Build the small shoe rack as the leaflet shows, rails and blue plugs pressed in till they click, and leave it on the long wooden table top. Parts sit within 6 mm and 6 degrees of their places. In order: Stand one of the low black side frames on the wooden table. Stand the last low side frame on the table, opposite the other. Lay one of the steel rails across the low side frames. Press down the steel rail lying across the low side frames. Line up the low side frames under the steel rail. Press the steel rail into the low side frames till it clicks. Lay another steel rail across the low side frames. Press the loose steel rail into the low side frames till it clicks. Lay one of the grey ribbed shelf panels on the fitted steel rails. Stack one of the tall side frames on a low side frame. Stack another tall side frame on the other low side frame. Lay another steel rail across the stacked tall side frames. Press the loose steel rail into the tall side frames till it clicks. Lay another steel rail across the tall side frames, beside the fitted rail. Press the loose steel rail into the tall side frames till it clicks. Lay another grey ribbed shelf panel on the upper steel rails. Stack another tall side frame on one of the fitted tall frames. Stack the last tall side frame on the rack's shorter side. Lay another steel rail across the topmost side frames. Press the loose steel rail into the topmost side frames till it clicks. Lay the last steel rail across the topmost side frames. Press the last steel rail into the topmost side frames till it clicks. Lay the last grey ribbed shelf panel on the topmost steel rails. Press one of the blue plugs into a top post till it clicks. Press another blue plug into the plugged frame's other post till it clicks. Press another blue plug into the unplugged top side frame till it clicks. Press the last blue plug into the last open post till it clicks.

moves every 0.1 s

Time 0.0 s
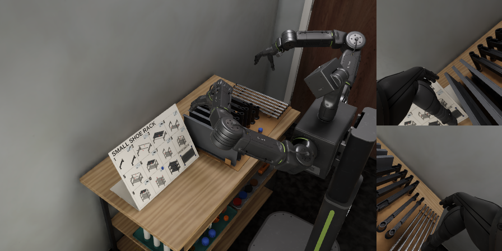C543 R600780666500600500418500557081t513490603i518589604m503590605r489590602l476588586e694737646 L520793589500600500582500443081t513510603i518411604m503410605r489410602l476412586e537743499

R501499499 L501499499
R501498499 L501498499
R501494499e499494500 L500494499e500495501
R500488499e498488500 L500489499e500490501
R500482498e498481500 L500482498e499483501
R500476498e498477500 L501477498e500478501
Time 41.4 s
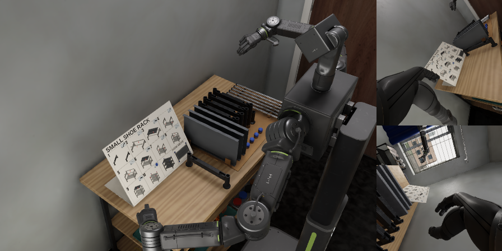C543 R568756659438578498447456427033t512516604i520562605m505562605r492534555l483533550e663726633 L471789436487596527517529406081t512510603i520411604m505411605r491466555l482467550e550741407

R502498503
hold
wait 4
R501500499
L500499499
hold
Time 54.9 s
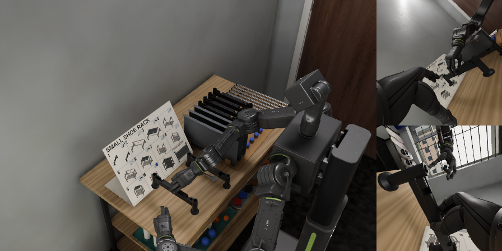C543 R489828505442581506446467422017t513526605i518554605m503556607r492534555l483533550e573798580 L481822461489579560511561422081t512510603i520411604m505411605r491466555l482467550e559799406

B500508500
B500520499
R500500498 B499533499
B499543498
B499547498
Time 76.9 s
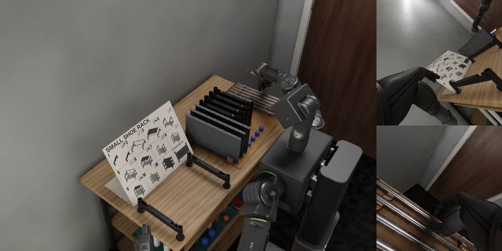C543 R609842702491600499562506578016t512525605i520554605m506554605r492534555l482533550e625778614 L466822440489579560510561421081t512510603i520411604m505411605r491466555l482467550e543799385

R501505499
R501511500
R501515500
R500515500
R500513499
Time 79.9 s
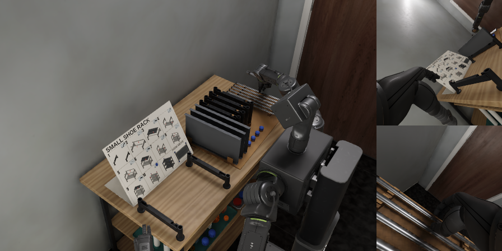C543 R609846702491600499562506578016t513525604i520554605m506554605r492534555l482533550e623781614 L466822440489579560510561421081t512510603i520411604m505411605r491466555l482467550e543799385

R501512500
R501511499
R500510499
R500512498
Rm499502502
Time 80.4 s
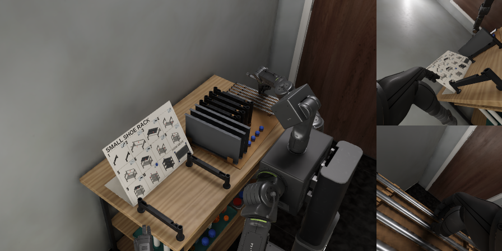C543 R609848702491600500562506578016t513525604i520554605m506553603r492534555l482533550e619785613 L466822440489579560510561422081t512510603i520411604m505411605r491466555l482467550e543799385

Rm499502503
hold
Rt500498501m499501504
hold
Rm499501505
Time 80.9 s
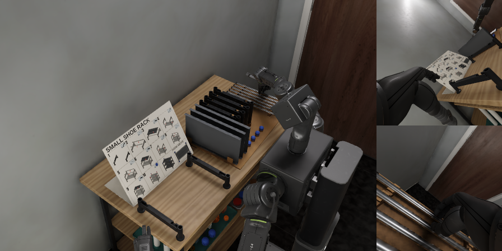C543 R609848702491600500562505579016t512525604i520554605m505553603r492534555l482533550e619785613 L466822440489579560510561422081t512510603i520411604m505411605r491466555l482467550e543799385

Rm499502505
hold
R500507499m499503505
R500499499m499504505
R500491499
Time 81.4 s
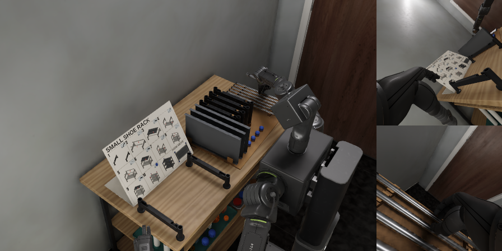C543 R609848702492600500562505579017t512524605i520554605m505553605r492534555l482533550e619784613 L466822440489579560510561422081t512510603i520411604m505411605r491466555l482467550e543799385

R500484498499500501500
R501482499t500501500m500504502
R501485498m501499498
Rm501498497
hold
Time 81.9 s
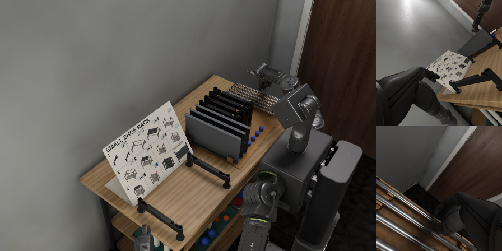C543 R609842702491600499562506579017t512525605i520554605m505555607r492534555l482533550e625779614 L466822440489579560510561421081t512510603i520411604m505411605r491466555l482467550e543799385

Rm500499498
hold
hold
R501498499 L501499499
Re501500501 Le500505499
Re503502501 Le499510499
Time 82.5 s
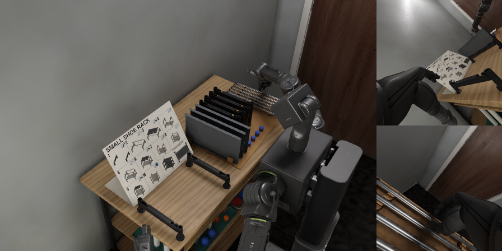C543 R609842702491600499562506579016t512525605i520554605m505554605r492534555l482533550e625778614 L466822440489579560510561421081t512510603i520411604m505411605r491466555l482467550e543799384

Re506506501 Le499515498
Re507508501 Le499516498
Re506510500 Le499517498
Re505510500 Le498516499
R501500500e504510500 Le498514499
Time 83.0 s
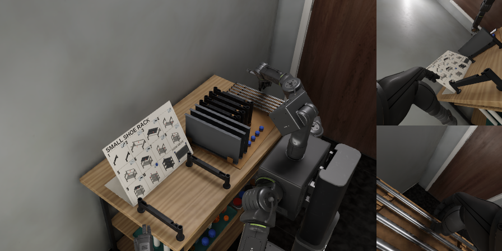C543 R609842702491600499562506579016t512525605i520554605m505554605r492534555l482533550e628781615 L466822440489579560510561421081t512510603i520411604m505411605r491466555l482467550e542806384

L501500500
hold
R501500499
hold
hold
hold
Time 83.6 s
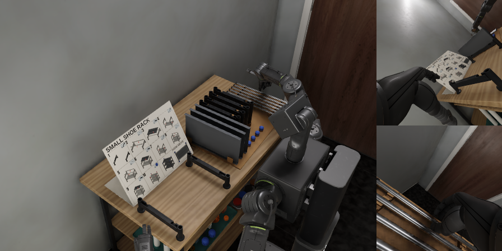C543 R609842702491600499562506579016t512525605i520554605m505554605r492534555l482533550e628783615 L466822440489579560510561421081t512510603i520411604m505411605r491466555l482467550e542808384

R505503504500496501500
R508506508500492502500
R508509508500492502500
R504510505
R502510501
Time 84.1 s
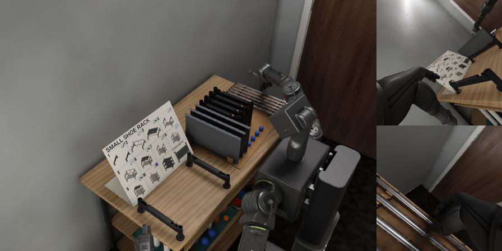C543 R611846704489599498555508583016t512525605i520554605m505554605r492534555l482533550e628786615 L466822440489579560510561421081t512510603i520411604m505411605r491466555l482467550e542808384

R501511500 L500500499
R501511499
R501511499
R500509499
R500508499
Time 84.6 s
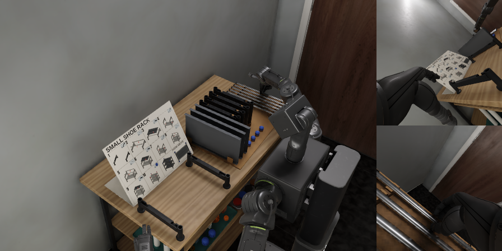C543 R611850704489599498555508583016t512525605i520554605m505554605r492534555l482533550e626789615 L466822440489579560510561421081t512510603i520411604m505411605r491466555l482467550e542808384

R500505499
hold
hold
hold
Rt501508499i498496500m498496500
hold
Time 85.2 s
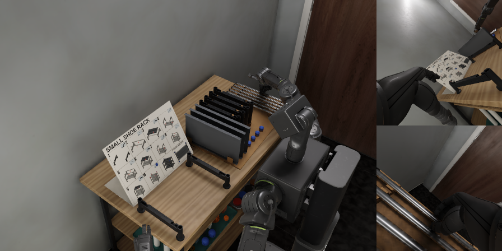C543 R611851704489599498555508583012t513528605i519552605m504552605r492534555l482533550e625790614 L466822440489579560510561421081t512510603i520411604m505411605r491466555l482467550e542808384

hold
Rt500509499
Rt500512498i499498500
Rt501515497i499497501m500498500
Rt501518495i499496500
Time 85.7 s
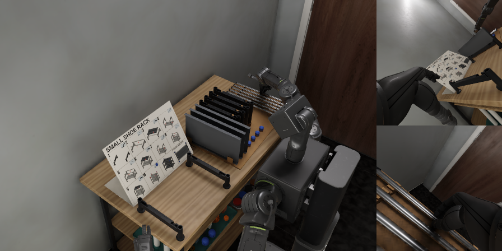C543 R610851704489599498555508583008t512531606i517551606m503551606r492534555l482533550e625790614 L466822440489579560510561422081t512510603i520411604m505411605r491466555l482467550e542808384

Rt501519494i500495500m501496500
Rt501520492i501493498m501495499
Rt500516493m501494497
hold
R502501501
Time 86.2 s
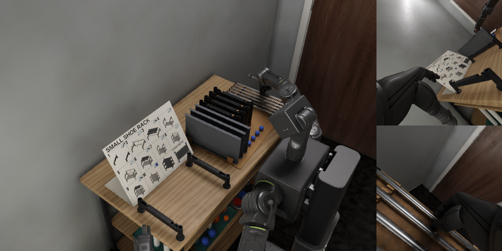C543 R611851704489599498555508583007t512531605i518550606m504550606r492534555l482533550e625790614 L466822440489579560510561421081t512510603i520411604m505411605r491466555l482467550e542808384

hold
hold
hold
R502496500
R502491500
R502485500
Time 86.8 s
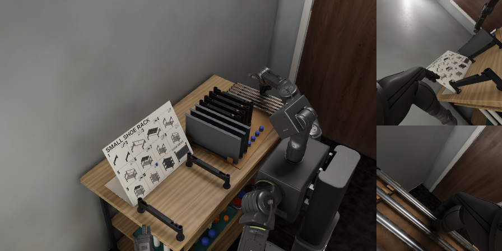C543 R611850704489599498555508583007t512531605i518550606m504550605r492534555l482533550e626789614 L466822440489579560510561421081t512510603i520411604m505411605r491466555l482467550e542808384

R502479500
R500472499t498504499i498499499m499498500
R501468499t498505499i498501499m498496499
R500475499t499506498i497502499m498494498
Rt500508497i499501498m499492496
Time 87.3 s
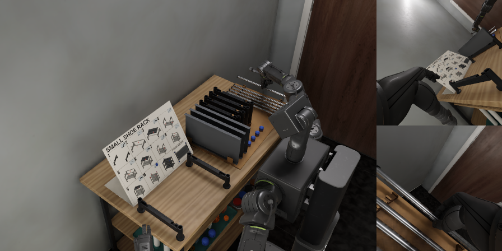C543 R611840704489599498555507583009t510531605i516553606m502552606r492534555l482533550e629783615 L466822440489579560510561421081t512510603i520411604m505411605r491466555l482467550e542808384

Rt500510496i500497498m501491495
R501499499t500511496i502492498m503491495
R501499499
Rt498502500m502500501
R500488497501497500500t498504499m501500501
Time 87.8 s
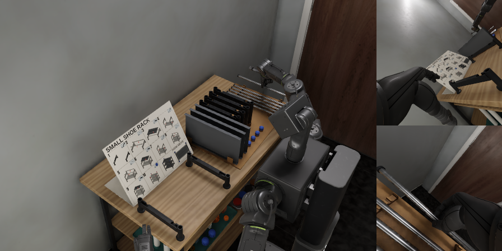C543 R611839704489599498555508583008t511530605i518551605m504550605r492534555l482533550e629783615 L466822440489579560510561421081t512510603i520411604m505411605r491466555l482467550e542808384

R497470493501493501500t498507498
R492454486502489502500t500511497m500497500
R486448477502487502500t502514496m499495498e540475492
R479451468503485503500t504516495m499493497
R473457459502484503500
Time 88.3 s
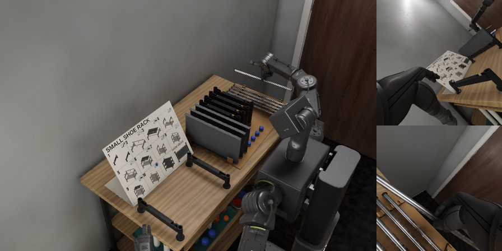C543 R607823698488599500542506590007t509532605i518551605m503553607r492534555l482533550e643775612 L466822440489579560510561421081t512510603i520411604m505411605r491466555l482467550e542809383

R468463453502484504500
R466468449502483505500
R464473447502482506500
R463477445502482507500
R463480444501482506500
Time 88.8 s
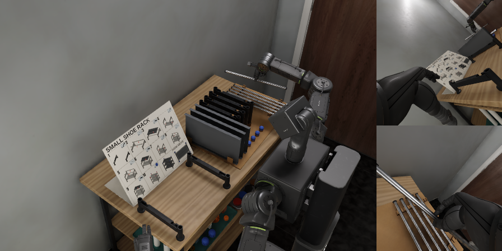C543 R592810678481598500519503598007t510532605i518552605m503552606r492534555l482533550e656776608 L466822440489579560510561421081t512510603i520411604m505411605r491466555l482467550e542809383

R462483444500482506500
R462486444499482505500
R461488444498483505500e501496499
R461490443498484503500e495490501
R460491443497486501500
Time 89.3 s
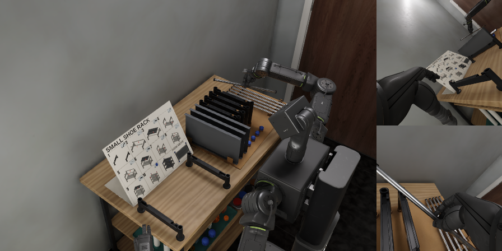C543 R575804654475597495494503600007t510532605i518552605m503552606r492534555l482533550e658776608 L466822440489579560510561421081t512510603i520411604m505411605r491466555l482467550e542809384

R460492443497487498500
R460493443497488497500
R459494442497488495500e469474505
R459495442498489495500e464465502
R459495442499489494500e460457498
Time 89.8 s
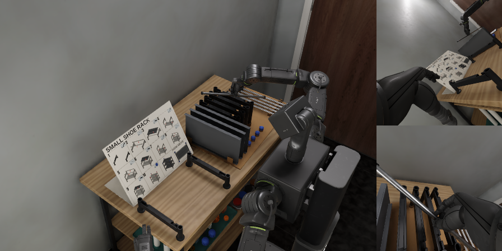C543 R558801630481597489477507597007t511532605i518552605m503552606r492534555l482533550e648766610 L466822440489579560510561421081t512510603i520411604m505411605r491466555l482467550e542809384

R460495442499490494500e457453493
R460495442500490494500e453455490
R460495443500490495500e451458486
R460495443500489496500e450461483
R461496443500489497500e450468481
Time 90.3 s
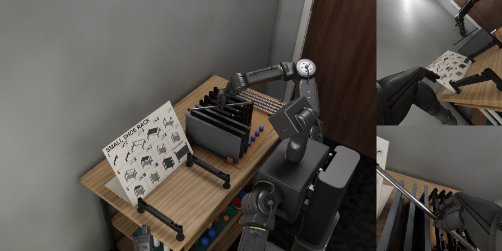C543 R541799606491599487463509593007t511532605i518552605m503552606r492534555l482533550e628748606 L465822440489579560510561421081t512510603i520411604m505411605r491466555l482467550e542809384

R461496443500488497500e450474480
R460497442500488498500e449482480
R460498442500487498500e449486479
R460500442500487499500e450490477
R460502442500487500500e451493476
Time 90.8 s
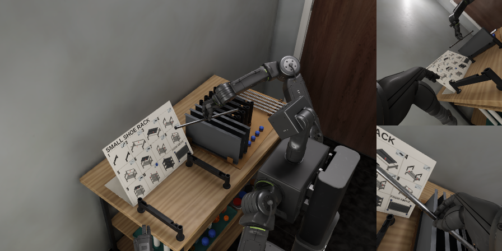C543 R524798582497599487448509585007t511532605i518552605m503552606r492534555l482533550e607739597 L465822440489579560510561421081t512510603i520411604m505411605r491466555l482467550e542809384

R460503443500487500500e451497474
R461505443499487500500e452500473
R461508443499486500500e453504471
R461511443499486501500e454508470
R461515444499486501500e454512469
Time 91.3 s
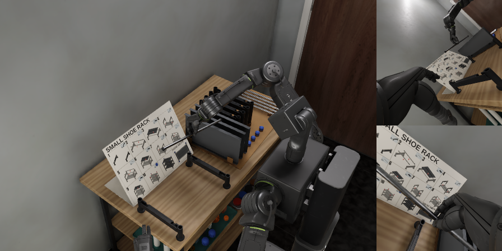C543 R506800559501599487433510574007t511532605i518552605m503552606r492534555l482533550e587739585 L465822440489579560510561421081t512510603i520411604m505411605r491466555l482467550e542809383

R463519445499486501500
R464525446499486500500
R466531450499486501500
R469539454499486501500e460539477
R474546461499487501500e464551486
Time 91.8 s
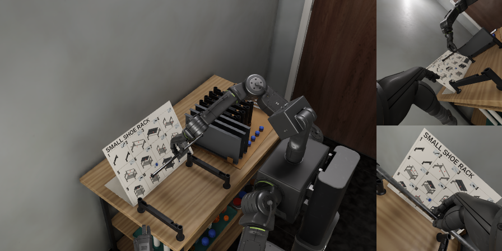C543 R491811537504599488420511559007t511532605i518552605m503552606r492534555l482533550e569748573 L465822440489579560510561421081t512510603i520411604m505411605r491466555l482467550e542809383

R480552468499487501500e469562495
R486553478499488501500e476566501
R491550486499489501500e484562504
R496538493499492501500e491547504
R499523497e496530503
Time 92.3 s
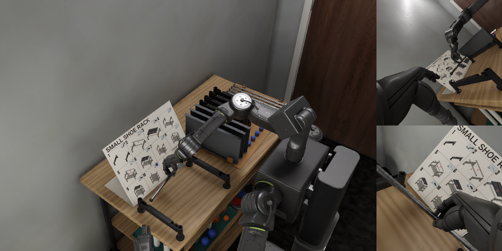C543 R484832528506599488411511544007t511532605i518552605m503552606r492534555l482533550e560772573 L465822440489579560510561421081t512510603i520411604m505411605r491466555l482467550e542809383

R501509499
hold
hold
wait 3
R502500501
hold
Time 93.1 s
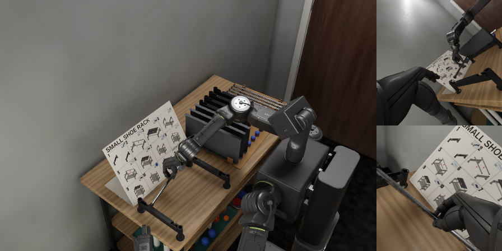C543 R484835527506599487410511543007t511532605i518552605m503552606r492534555l482533550e559775573 L465822440489579560510561422081t512510603i520411604m505411605r491466555l482467550e542809383

hold
R501499501
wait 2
R502499500501504500500e498505497
R502499500501508499500e496508494
R502499500501511499500
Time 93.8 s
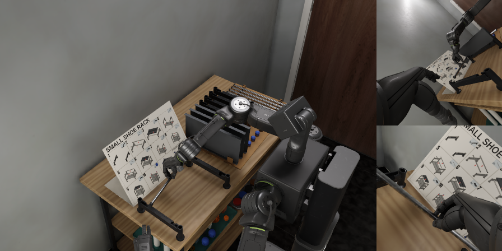C543 R484835528506599488413511548007t511532605i518552605m503552606r492534555l482533550e559777573 L465822440489579560510561422081t512510603i520411604m505411605r491466555l482467550e542809383

R502500500502512499500t500501499m501497498
R502499500502512499500t500502498m501496497
R502499501502511499500t500504497m501494496
Rt501508497m501493497
R501499500501504500500t502512497
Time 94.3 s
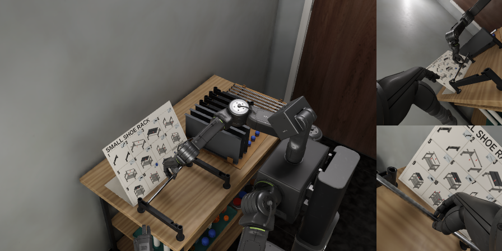C543 R484835528505599489421511560008t510529604i518550605m504550604r492534555l482533550e557777570 L465822440489579560510561422081t512510603i520411604m505411605r491466555l482467550e542809383

Rt503516496m500493499
hold
R502499500500500500500
hold
R501501501501499499500m500499498
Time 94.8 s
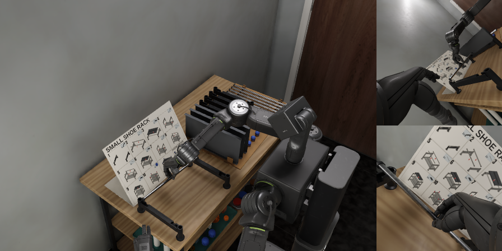C543 R484835528505599489421511561007t512531605i518552605m504551606r492534555l482533550e557777569 L465822440489579560510561421081t512510603i520411604m505411605r491466555l482467550e542809383

R500505500503497498500m499499497
R500508500503497497500m499498496
R500509499i499493498m500495496
R501508500t502512496m501492497
R501507501m501490498
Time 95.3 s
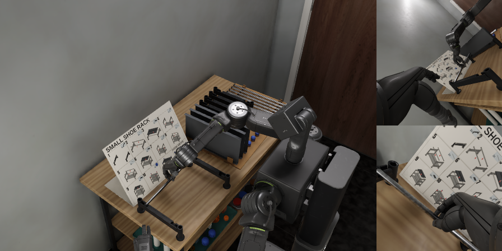C543 R484838528509599492420512559007t511532605i518552605m503552604r492534555l482533550e556779567 L465822440489579560510561422081t512510603i520411604m505411605r491466555l482467550e542809383

R502506501
R501506500
R501505500m501498500
R501505500
Rm501497499
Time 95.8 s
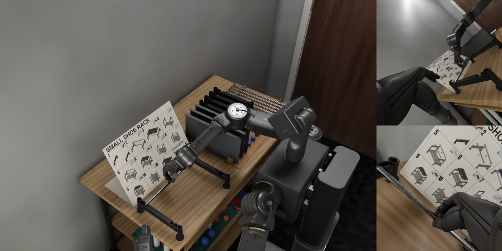C543 R484840528509599492420511559007t511532605i518552605m504552606r492534555l482533550e556780567 L466822440489579560510561422081t512510603i520411604m505411605r491466555l482467550e542809383

R502502500m500495498
Rm500493497
Rm500492496
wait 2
R501500500501500500500
R501499500
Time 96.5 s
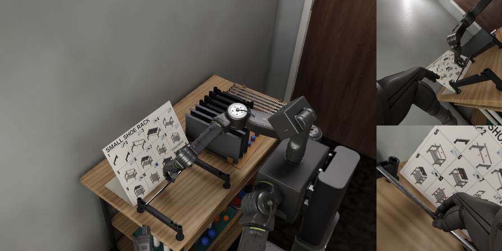C543 R484841528508599493420511559007t511532605i518552605m504551605r492534555l482533550e556780567 L466822440489579560510561422081t512510603i520411604m505411605r491466555l482467550e542809383

R502499501
hold
R502500502
hold
R502501501
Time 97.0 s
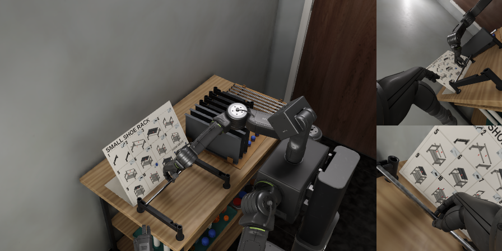C543 R484841528509599493420511559007t512532605i518552605m504551605r492534555l482533550e556780567 L465822440489579560510561421081t512510603i520411604m505411605r491466555l482467550e542809383

R502501500499501501500
R502502500
R502502501498500501500
hold
hold
